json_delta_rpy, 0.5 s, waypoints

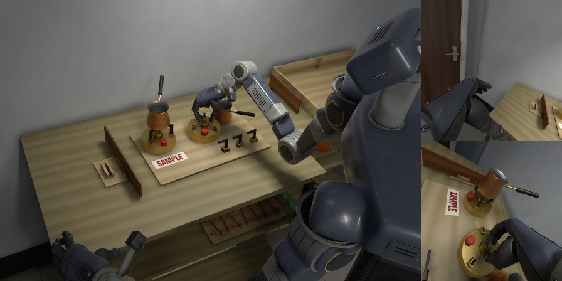R 528 -411 81, -1 -1 -100, 97 23 -1, 23, tips 15 28 125, 24 66 125, 6 65 126, -10 41 64, -22 40 58. L 521 311 269, 31 -72 -62, -95 -24 -20, 96, tips 15 12 123, 21 -106 124, 4 -106 125, -13 -107 122, -28 -104 102. Base. Camera 160 736 1052, 21 -72 -67, -93 -35 8

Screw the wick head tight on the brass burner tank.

{"right": {"position": {"x": 1.8, "y": -1.8, "z": -2.6}, "rotation": {"roll": 0.4, "pitch": -0.2, "yaw": 57.8}, "grip": 0.14, "thumb": {"thumb_x": 0.0, "thumb_y": 6.0, "thumb_z": 0.0}, "index": {"index_x": 0.0, "index_y": -3.9, "index_z": 0.0}, "middle": {"middle_x": 0.0, "middle_y": -4.3, "middle_z": 0.0}, "ring": {"ring_x": 0.0, "ring_y": -1.0, "ring_z": 2.3}, "little": {"little_x": 1.0, "little_y": 0.0, "little_z": 1.0}}, "left": {"position": {"x": 0.3, "y": -0.4, "z": -0.2}}, "base": {"forward": 0.1, "left": -0.1, "turn_left": 0.0}}
